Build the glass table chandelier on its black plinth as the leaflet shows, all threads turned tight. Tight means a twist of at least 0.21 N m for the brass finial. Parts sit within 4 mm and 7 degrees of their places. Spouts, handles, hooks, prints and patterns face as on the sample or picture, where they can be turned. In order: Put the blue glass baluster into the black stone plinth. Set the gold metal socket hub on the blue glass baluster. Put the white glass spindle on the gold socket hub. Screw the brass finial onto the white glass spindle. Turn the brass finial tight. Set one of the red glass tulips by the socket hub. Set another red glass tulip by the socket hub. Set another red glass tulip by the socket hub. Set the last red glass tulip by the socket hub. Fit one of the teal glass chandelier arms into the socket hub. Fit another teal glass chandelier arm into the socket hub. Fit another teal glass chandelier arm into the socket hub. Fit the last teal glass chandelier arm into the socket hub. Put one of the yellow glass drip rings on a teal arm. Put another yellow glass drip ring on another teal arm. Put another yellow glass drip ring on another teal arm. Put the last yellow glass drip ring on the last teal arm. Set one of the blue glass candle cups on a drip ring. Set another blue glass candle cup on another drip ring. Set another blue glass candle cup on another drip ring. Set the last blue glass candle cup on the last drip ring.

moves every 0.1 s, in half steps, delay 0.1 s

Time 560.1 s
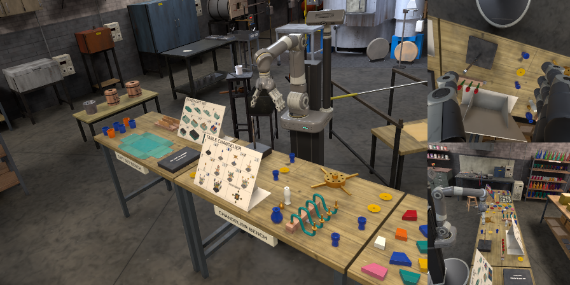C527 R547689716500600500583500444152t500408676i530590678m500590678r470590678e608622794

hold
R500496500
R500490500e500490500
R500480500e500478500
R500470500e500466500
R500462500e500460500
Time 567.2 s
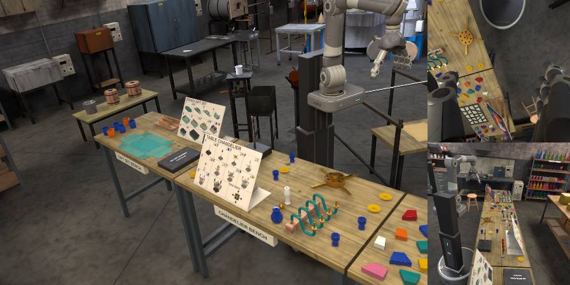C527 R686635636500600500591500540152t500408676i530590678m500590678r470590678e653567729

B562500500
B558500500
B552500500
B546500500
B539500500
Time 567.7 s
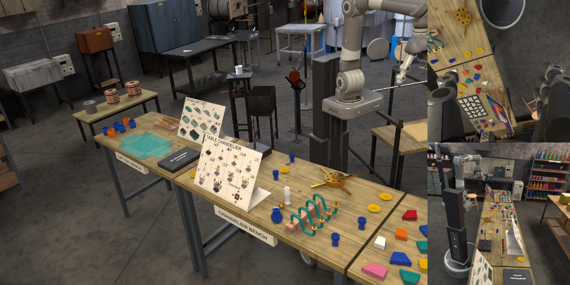C527 R699635607500600500591500540152t500408676i530590678m500590678r470590678e666567700

B532500501
B523500501
B514500500
hold
B501500496
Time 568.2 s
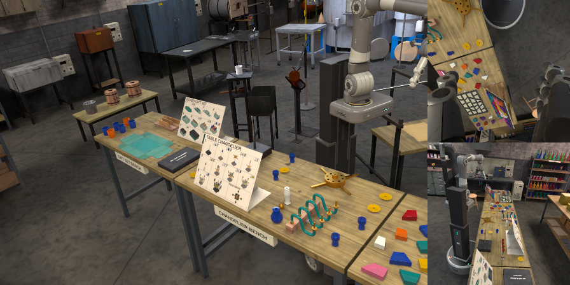C527 R704635597500600500591500541152t500408676i530590678m500590678r470590678e670567690

B500500490
B500500482
B500500475
R498500500 B500500468
B500500462
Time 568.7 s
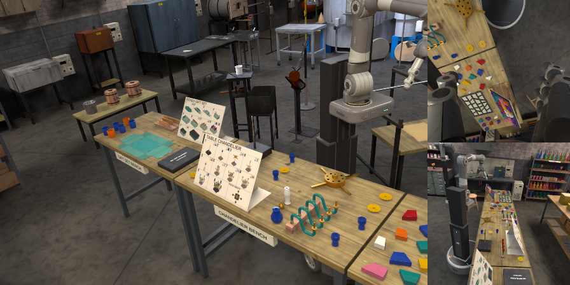C527 R695635594500600500594500533152t500408676i530590678m500590678r470590678e669567690

R498500500 B500500456
B500500450
B500500444
R498498500 B500500439
B500500435
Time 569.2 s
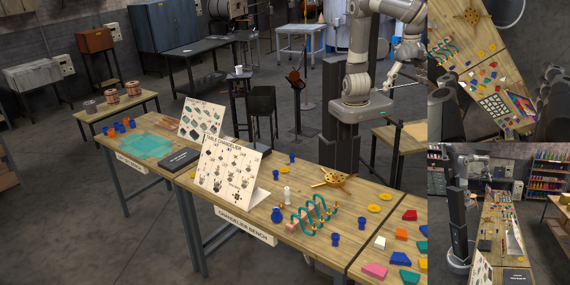C527 R672635590500600500599500514152t500408676i530590678m500590678r470590678e666567689

B500500431
B500500427
B500500424
B500500422
B500500420
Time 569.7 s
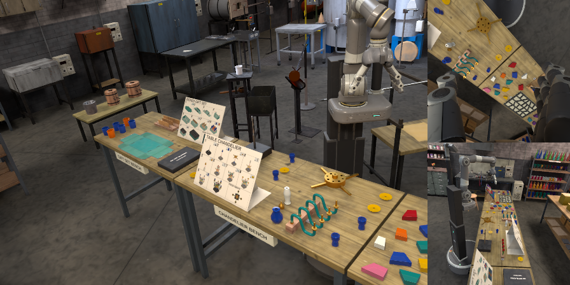C527 R642635592500600500599500488152t500408676i530590678m500590678r470590678e662567688

B500500419
B500500418
B500500418
B500500419
B500500421
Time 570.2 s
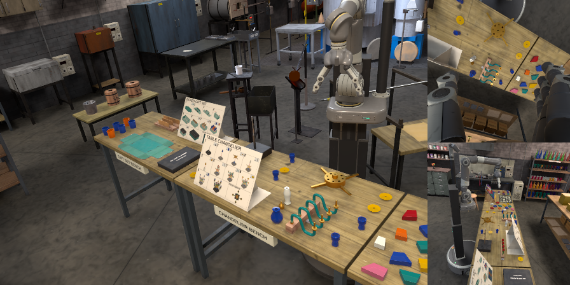C527 R608635604500600500591500458152t500408676i530590678m500590678r470590678e657567689

B500500423
B500500426
B500500429
B500500432
B500500437
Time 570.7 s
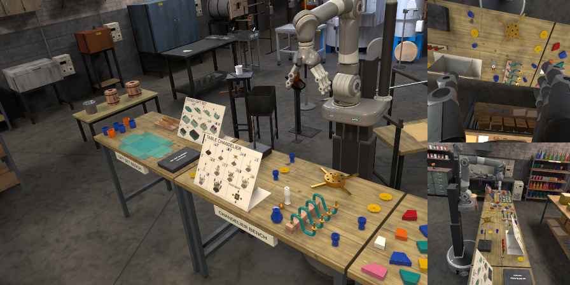C527 R579635626500600500573500431152t500408676i530590678m500590678r470590678e652567692

B500500442
B500500447
B500500453
B500500459
B500500465
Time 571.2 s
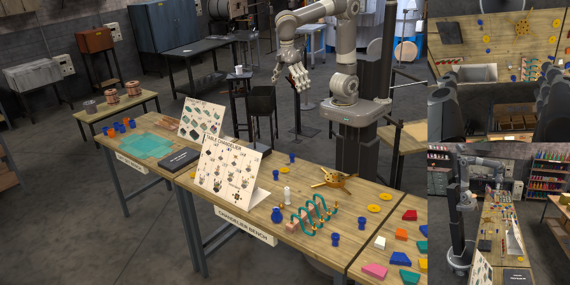C527 R566635643500600500559500419152t500408676i530590678m500590678r470590678e650567694

B500500472
B500500479
R502500498 B500500486
B500500493
hold
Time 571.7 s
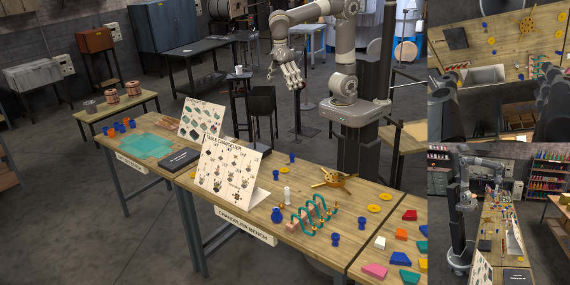C527 R561635651500600500552500414152t500408676i530590678m500590678r470590678e649567696

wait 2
Ri500503499r500503499
Ri500513494r500513494
Ri500520490r500520490
Ri500528483r500528483
Ri500522485r500522485
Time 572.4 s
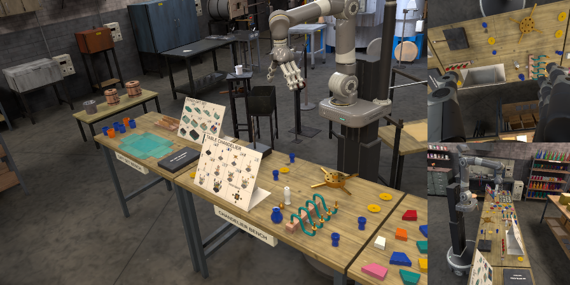C527 R561635651500600500552500414152t500408676i530605671m500590678r470605671e649567696

Ri500512491r500512491
Ri500506494r500506494
hold
Rt500501500m500499500
R496496500500502500500t500509500m500491500
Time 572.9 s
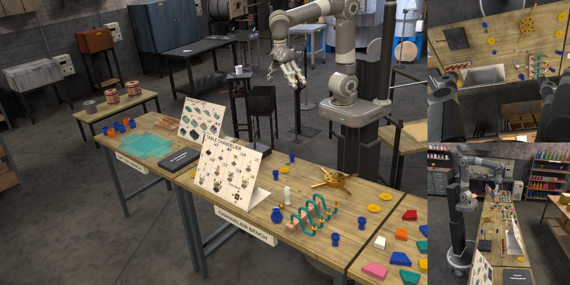C527 R561635651500600500552500414152t500407676i530620661m500590678r470620661e649567696

R492492500500506500500t500512500m500488500
R482498497502516502500t500511500m500489500
R466508492502530502500t500509499m500490499
R449520488502542502500t500508499m500489499
R435534487502552504500t500507500m500489500
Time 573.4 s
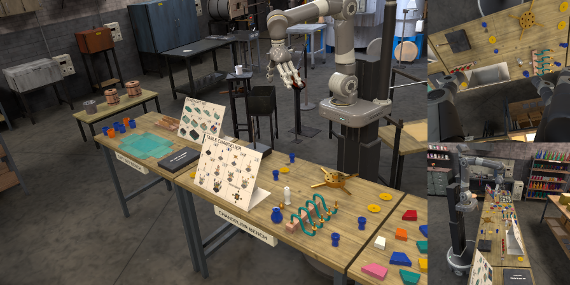C527 R556634650499600501540501408132t500420676i530619662m500576679r470619662e645567694

R427542486502562508500t500506500m500489500
R421548484502568510500t500507500m500495500
R417552482502568510500t500508500m500495500
R415554482500568510500t500508500
R415556482500570510500t500499500m500493500
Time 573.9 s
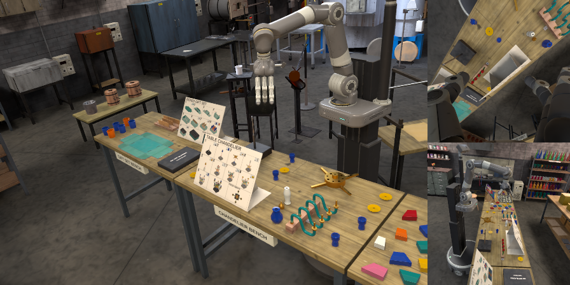C527 R533648646495600506474505403107t500432676i530619662m500562678r470619662e622572685

R417556482501570512500t500508501i500502498m500479499r500502498
R419556482499568514500t500503500i500506495m500501500r500506495
R419554482499568514500t500504499m500506500
R419554482497568514500i500507493r500507493
R419556484497566514500i500503497r500503497
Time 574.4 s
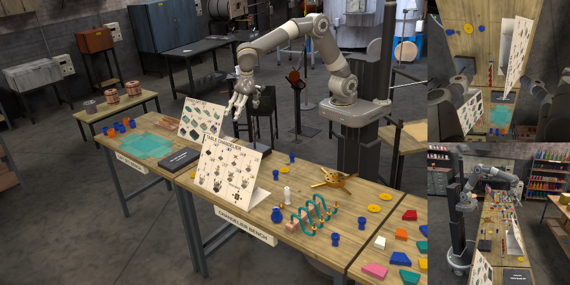C527 R510663641491599511419500441098t500437676i530623659m500558678r470623659e603582674

R421554484497564516500
R425552484497562516500i500504496r500504496
R427552484497560516500
R427552486495558516500i500503497r500503497
R431552485495556516500
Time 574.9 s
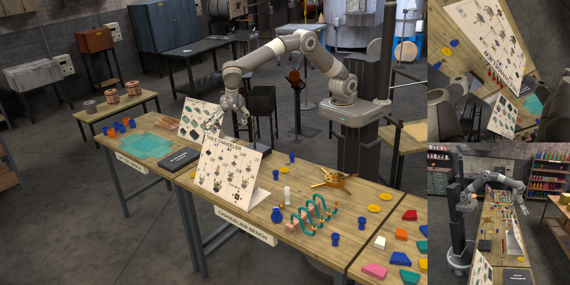C527 R491677637487598516401488494100t500437676i530622660m500560678r470622660e590595665

R435550487495552514500
R443546487495546514500
R451540490497538512500
R468530494496524508500i500503497r500503497
R482522497498514506500
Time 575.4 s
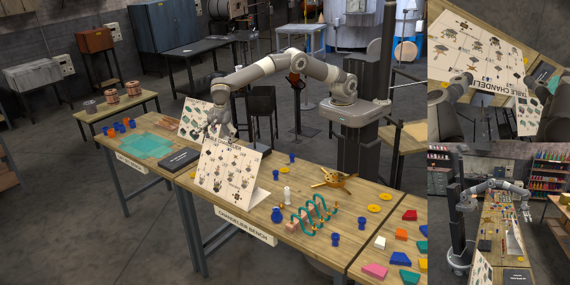C527 R473691633484597519412477542100t500437676i530621660m500560678r470621660e576616657

R492512500
Ri500503497r500503497
hold
Ri500503497r500503497
Rt500501500i500506495m500499500r500506495
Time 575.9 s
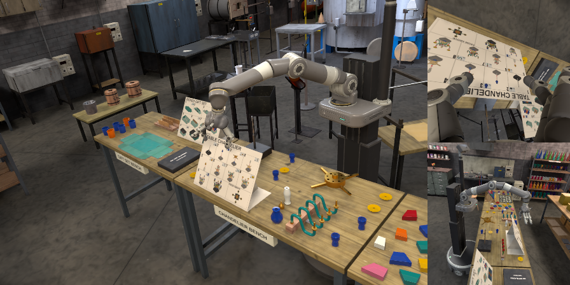C527 R472694633483597519414475546100t500437676i530619662m500560678r470619662e575617656

R502496496t500509500m500491500
R506490492500498500500t500512500m500488500
R519490481504490500500m500488500r500503497
R534500464506480500500t500507500m500488500
R549512446510474500500t500505500m500488500
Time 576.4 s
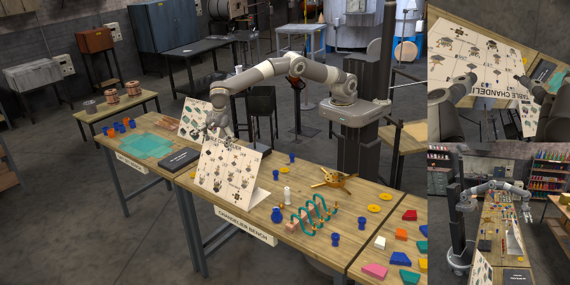C527 R475692630482596520412475540078t500447676i530624658m500549678r470623658e579614654

R561520433512468499500t500511500m500488500
R566526427514464497500t500512500m500495500
R569528429516464497500t500507500m500499500
R568532427516466497500t500506499i500499501m500488498r500502498
R566534427516464497500t500503500i500501499m500498500r500503497
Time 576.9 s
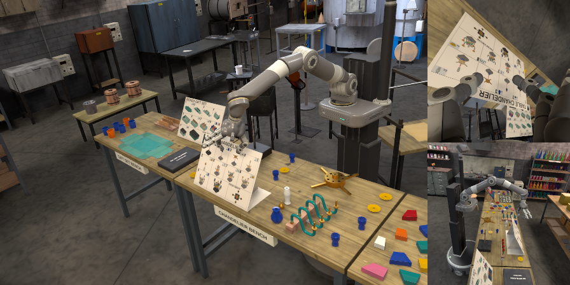C527 R492699611475594525404473507056t500458676i530624658m500538678r470621660e591609644

R566536427516464497500t500508499i500499500m500489498r500502498
R567536429516466495500t500517497i500496503m500480494r500499500
R567536429516468495500t500501501i500503497m500504501r500505496
R563538431518468495500t500497501i500505496m500510502r500505496
R561542433518468495500i500505496r500505496
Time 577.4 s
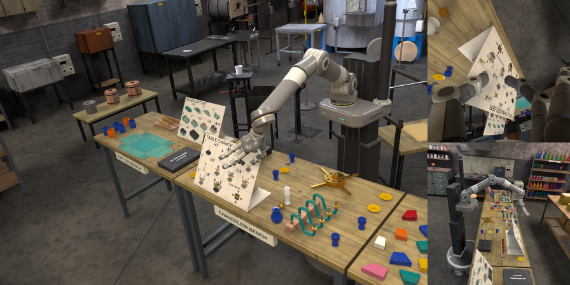C527 R508708593470591530406477474028t500469674i530618663m500521675r470618663e598611635

R559546437516470495500i500505496r500504496
R555548441514474495500i500502498
R549550446514476495500r500502498
R546556450512478495500i500502498r500505496
R540560456512480497500
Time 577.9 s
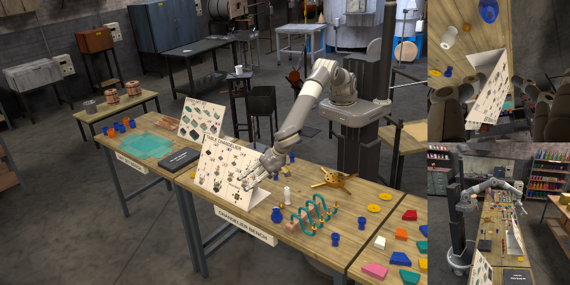C527 R524720575465587535416488446049t500463676i530623659m500535678r470621660e605621623

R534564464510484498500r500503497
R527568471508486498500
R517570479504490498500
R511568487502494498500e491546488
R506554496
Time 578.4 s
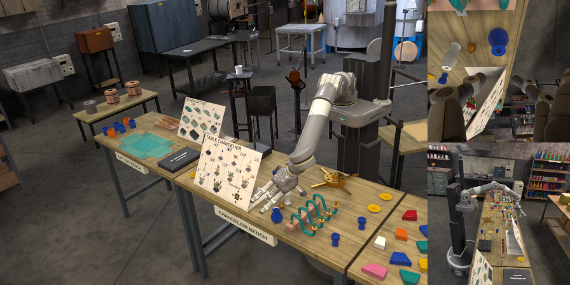C527 R533741566462585537426496433049t500463676i530622659m500535678r470625657e607639614

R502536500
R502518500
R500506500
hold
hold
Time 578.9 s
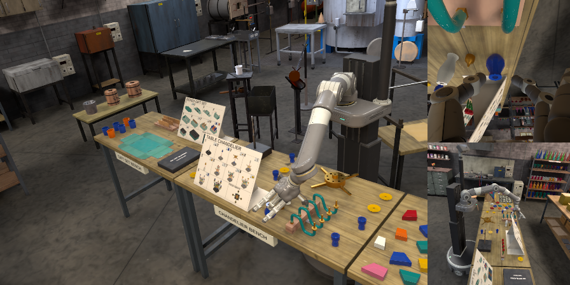C527 R534748565462585537426496433049t500463676i530622659m500535678r470625657e606642613

R500498500
R500488500
R496480506
R485474525
R474476543
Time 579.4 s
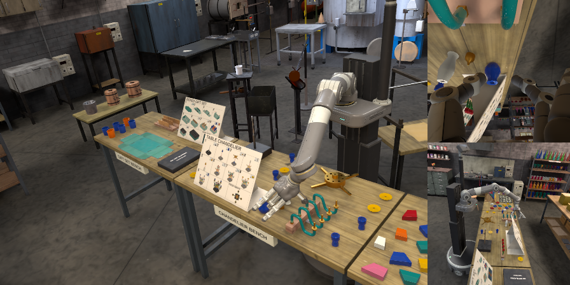C527 R533745566462585537426496433049t500463676i530622659m500535678r470625657e606638615

R468496550
R472518547
R483526527
R494522508
R500512500
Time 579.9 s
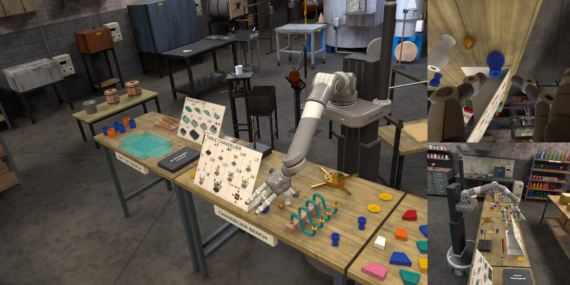C527 R526746577462585537426496433049t500463676i530622659m500535678r470625657e603634618

R502504500
hold
hold
R498490500
R496480504
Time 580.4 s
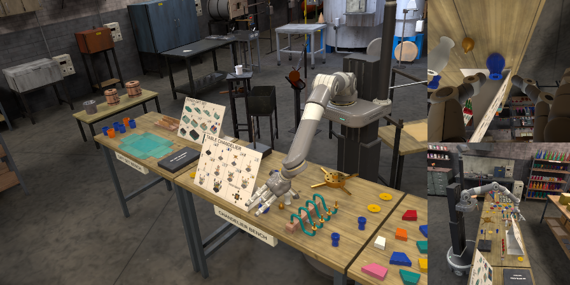C527 R527748577462585537426496433049t500463676i530622659m500535678r470625657e603635617

R489474519
R482476533
R478496537
R480518535
R487526521
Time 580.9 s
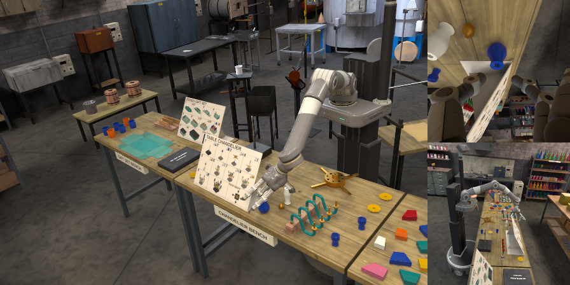C527 R522744583462585537426496433049t500463676i530622659m500535678r470625657e600630621

R496520506
R500510500
R500504500
hold
hold
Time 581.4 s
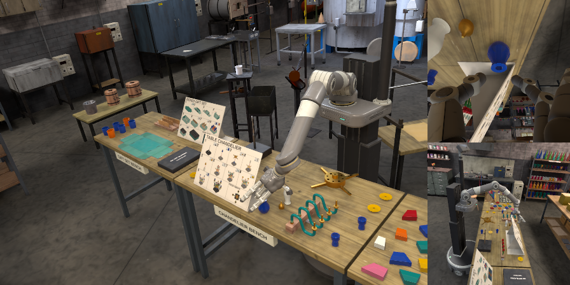C527 R521748585462585537426496433049t500463676i530622659m500535678r470625657e600632621

R500506500
R498514500
R498526500
R500534500t500504500i500502498m500497500
R500532502t500505500m500496500
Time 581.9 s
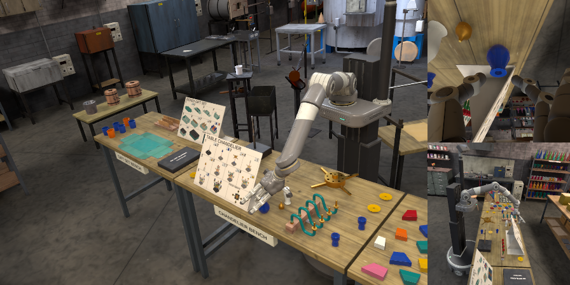C527 R521752585462585537426496433049t500463676i530622659m500535678r470625657e599634620

R500524500m500496500
R500518500m500496500r500499501
R500512500t500509498i500500499m500486497r500494505
R500506500t500503499i500503497m500496499r500499501
Rt500499501i500505496m500502501r500501499
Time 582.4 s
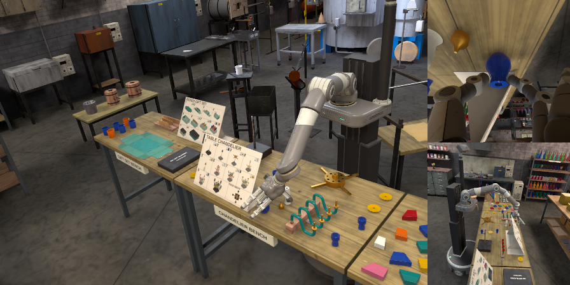C527 R521758585462585537426496433029t500472675i530619662m500524676r470622659e598639619

Rt500496501i500503497
Rt500503501i500504496m500503501
hold
hold
Rt500505500
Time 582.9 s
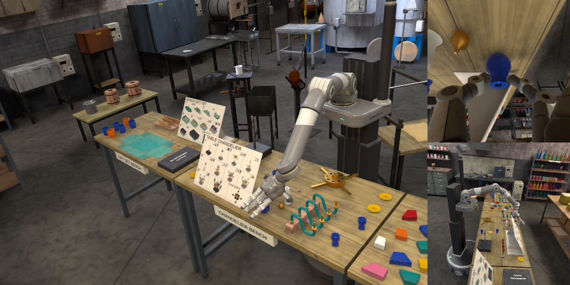C527 R521758585462585537426496433033t500472676i530624657m500529678r470624657e598639619

Rt500501500
Rt500506498i500498502m500491498r500498502
Rt500514495i500494505m500478493r500493506
Rt500522491i500493506m500466486r500493506
Rt500519492i500492506m500472488r500492506
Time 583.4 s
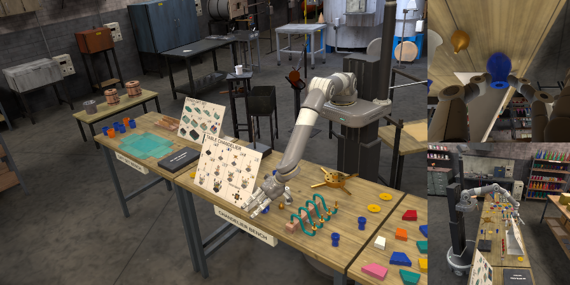C527 R521758585462585537426496433024t500476675i530620661m500524677r470620661e598639619

Rt500521492i500492506m500470488r500492506
Rt500522491i500492506m500470487r500492506
Ri500492505m500469486r500492505
Ri500492505m500468486r500492505
Rt500522491i500492505m500467485r500492505
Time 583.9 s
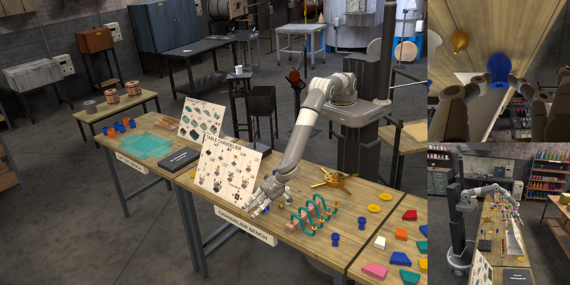C527 R521758585462585537426496433023t500477675i530609669m500524677r470609669e598639619

Rt500523491i500492505m500466485r500492505
Rt500523490i500492505r500492504
Ri500493503m500465484
hold
Ri500497501r500496502
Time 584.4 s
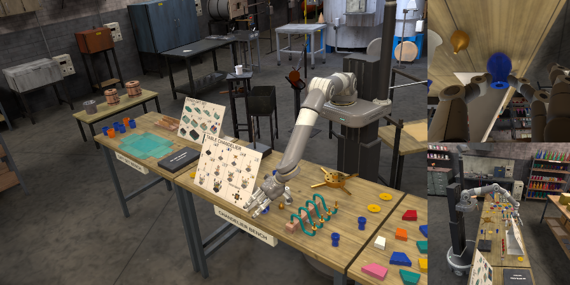C527 R521758585462585537426496433023t500477675i530597675m500524677r470598675e598639619

Ri500498501
hold
hold
R500486502
R500474502
R500454500
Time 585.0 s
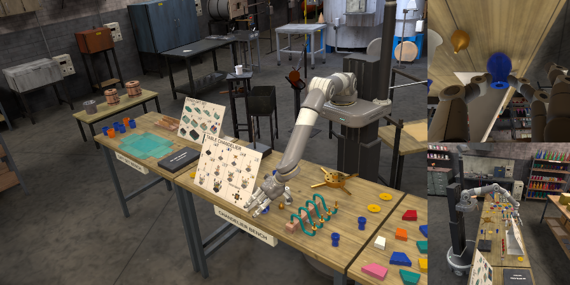C527 R521757585462585537426496433023t500477675i530595676m500524677r470594677e598638619

R502436500
R502418502
R502406504
R502396506
R504392510
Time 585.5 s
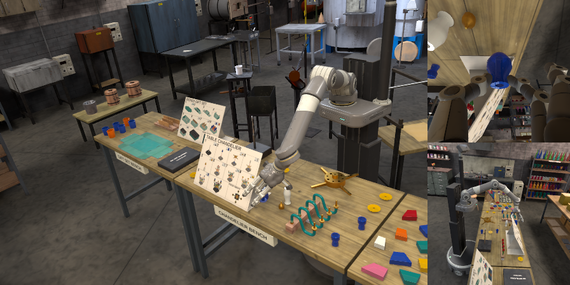C527 R521738586462585537426496433023t500477675i530595676m500524677r470594677e602625623

R505392512e513440529
R505392516502502500500e514442533
R507396522502504500500
R509396526500504500500
R512398533500504500500
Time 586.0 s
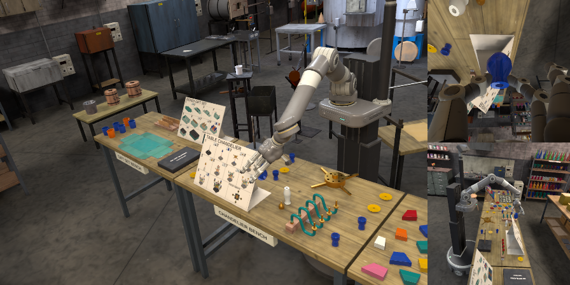C527 R523706590462585537425496434023t500477675i530595676m500524677r470594677e608603634

R514402541500506498500
R519410553502508498500
R523418563502508500500
R528434577500508500500
R530452589500510498500
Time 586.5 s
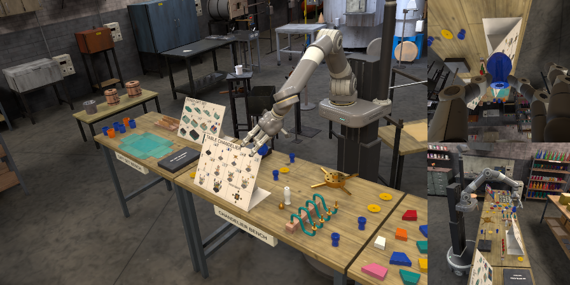C527 R528681604465585538422495438023t500477675i530595676m500524677r470594677e617587648

R533474597502512498500
R533490601502512500500
R531500603500512500500
R527502603500512498500
R519502605502514498500
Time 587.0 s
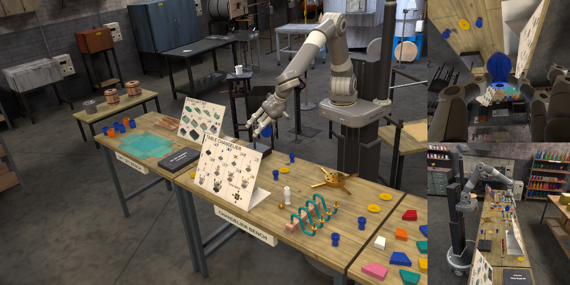C527 R537677632469586541416495446023t500477675i530595676m500524677r470594677e626575666

R513502605502514498500
R509504606500512500500
R505502606500512500500
R499502608502512498500
R491502605502512500500
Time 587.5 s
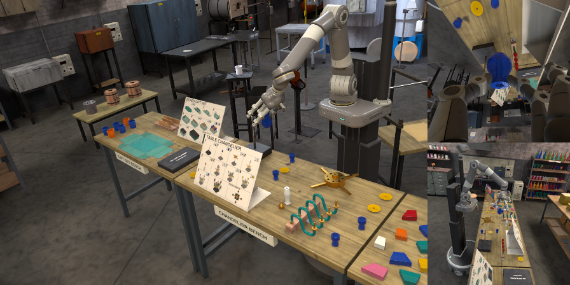C527 R540678659474586544410496456023t500477675i530595676m500524677r470594677e630571677

R485502603502512500500
R483502605502512500500
R477504603502512500500
R473502599500510500500
R471502596500510502500
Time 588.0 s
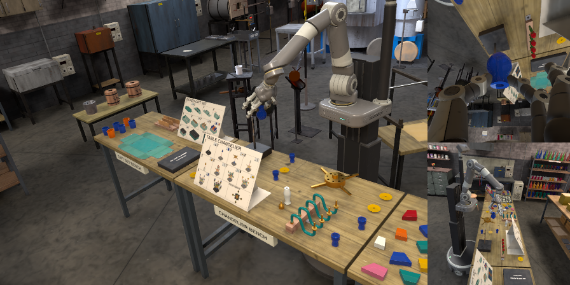C527 R536679689480586548406497466023t500477675i530595676m500524677r470594677e631570684

R473504595502510502500
R474506591502510500500
R474508587502510502500
R478512579502508502500
R481516565502506502500
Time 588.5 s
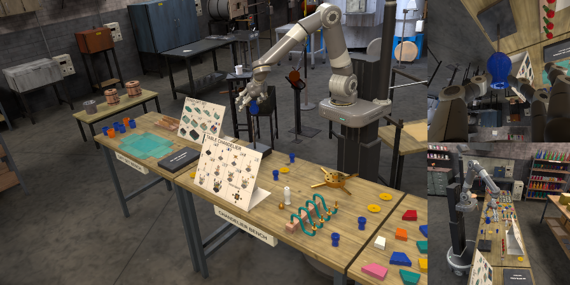C527 R528681715484585550403497476023t500477675i530595676m500524677r470594677e624571685

R488520539
R497520514
R502512500
R502502498500500500500
hold
